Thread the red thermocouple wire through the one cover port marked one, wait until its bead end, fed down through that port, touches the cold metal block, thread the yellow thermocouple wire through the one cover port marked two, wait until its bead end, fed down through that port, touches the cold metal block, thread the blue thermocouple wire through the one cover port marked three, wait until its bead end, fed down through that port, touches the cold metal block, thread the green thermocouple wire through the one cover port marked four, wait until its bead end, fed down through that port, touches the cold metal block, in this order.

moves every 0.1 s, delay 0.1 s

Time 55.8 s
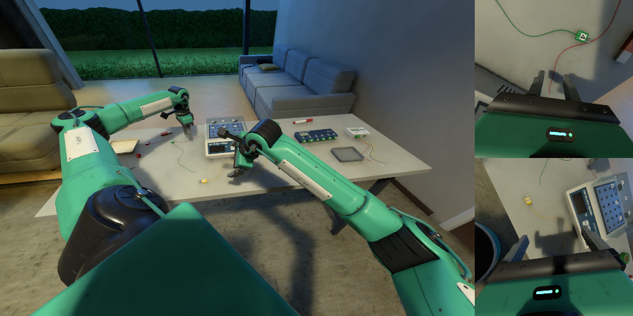C543 R493603358460580545507454589110e585591279 L430625428500600500437499578039e387565345

R501498498
hold
hold
L500499498500500500476
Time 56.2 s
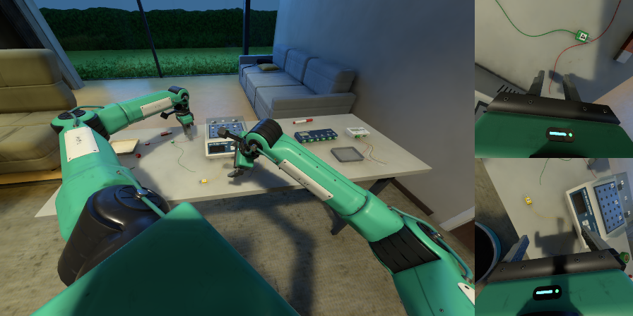C543 R494603358460580545507454589110e585591279 L430625428500600500437499578039e387565346

L500500498
L499502498
L499503498
L499504498
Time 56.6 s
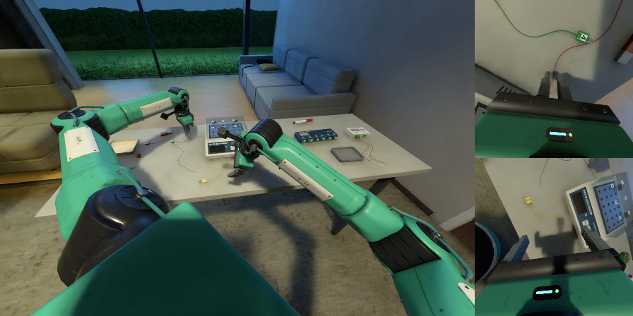C543 R494603358460580545507454589110e585591279 L430626428500600500437500578015e387565345

L499504498
L499504498
L500504498
L500504499
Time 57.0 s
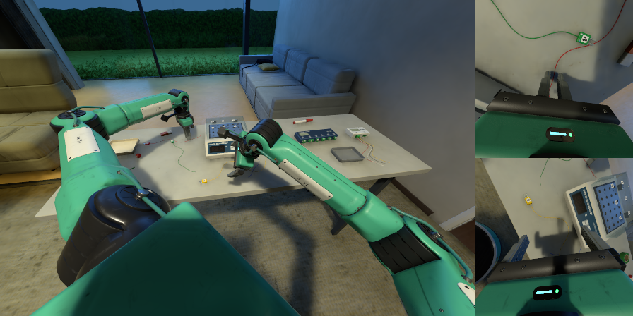C543 R494603358460580545507454589110e585591279 L430628428499600500437500578015e387565345

L500504499
L500505498
L500505498
L500504499
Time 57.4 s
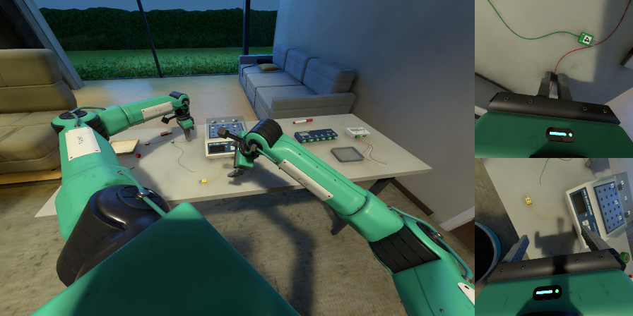C543 R494603358460580545507454589110e585591279 L430631427499600500437500578015e387565345

L501504499
L500499499
hold
hold
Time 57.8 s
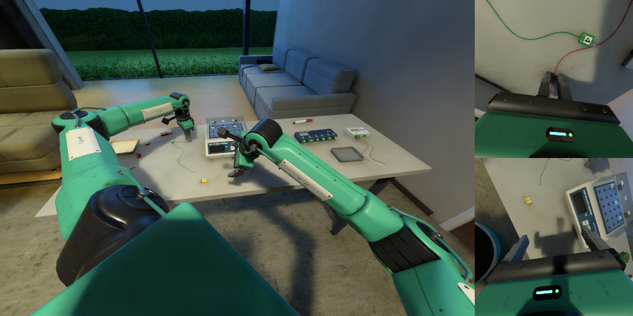C543 R494603358460580545507454589110e585591279 L429631428499600500437499578015e387565346

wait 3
L501499499
L501500499500500500485
hold
hold
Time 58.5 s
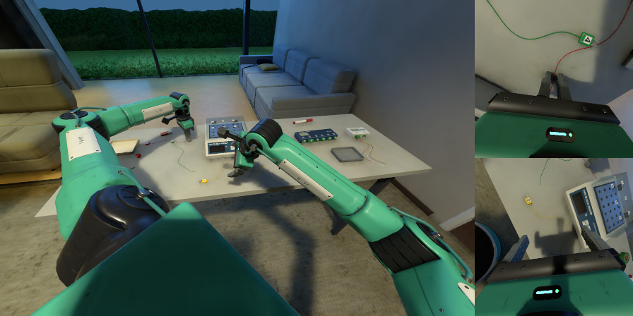C543 R494603358460580545507454589110e585591279 L429631428499600500437499578000e387565346

hold
L500499498
L500495498
L500489498
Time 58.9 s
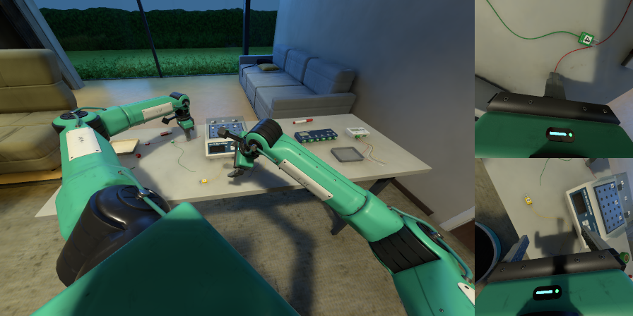C543 R494603358460580545507454589110e585591279 L430631428499600500437499578000e387565346

L500481499
L500478499
L500480499
L500486499
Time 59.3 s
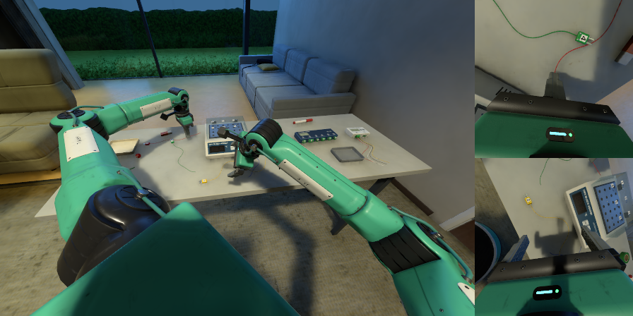C543 R494603358460580545507454589110e585591279 L430625428500600500437500578000e387564345

L500492499
hold
hold
hold
